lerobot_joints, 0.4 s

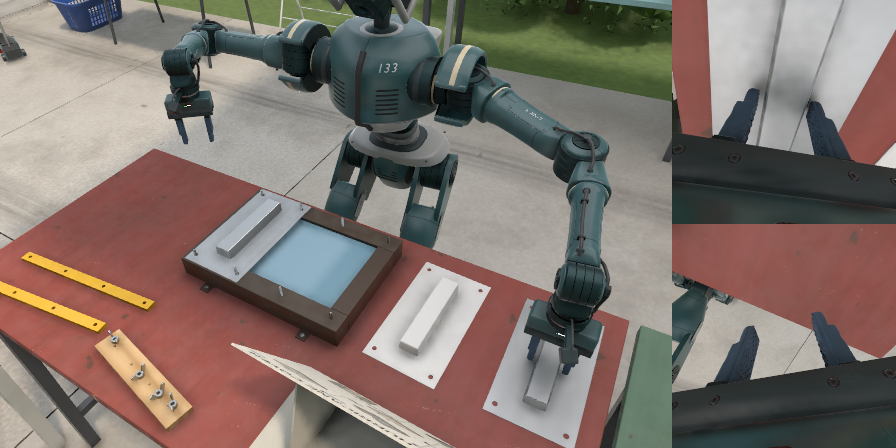R joints 103 92 -90 125 -83 101 -3, 314 -396 144, 0 -1 -100, 59 -81 0, 57. L joints 80 66 -87 58 90 -83 -9, 485 565 21, 0 0 -100, -2 -100 0, 52. Torso joints 316. Base. Camera 1119 521 842, -63 -40 -66, -49 87 -5
{"right_j1.pos": 103.4, "right_j2.pos": 92.3, "right_j3.pos": -90.5, "right_j4.pos": 124.8, "right_j5.pos": -83.2, "right_j6.pos": 101.2, "right_j7.pos": -3.0, "right_grip.pos": 52, "left_j1.pos": 80.0, "left_j2.pos": 65.8, "left_j3.pos": -87.0, "left_j4.pos": 57.8, "left_j5.pos": 89.8, "left_j6.pos": -82.7, "left_j7.pos": -9.4, "left_grip.pos": 47, "t1.pos": 316.4, "forward.pos": 0.0, "left.pos": 0.0, "turn_left.pos": 0.0}

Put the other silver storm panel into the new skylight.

{"right_j1.pos": 103.4, "right_j2.pos": 92.2, "right_j3.pos": -90.5, "right_j4.pos": 124.8, "right_j5.pos": -83.2, "right_j6.pos": 101.2, "right_j7.pos": -3.0, "right_grip.pos": 52, "left_j1.pos": 79.4, "left_j2.pos": 65.7, "left_j3.pos": -87.0, "left_j4.pos": 57.7, "left_j5.pos": 89.9, "left_j6.pos": -82.0, "left_j7.pos": -9.2, "left_grip.pos": 47, "t1.pos": 316.4, "forward.pos": 0.0, "left.pos": 0.0, "turn_left.pos": 0.0}
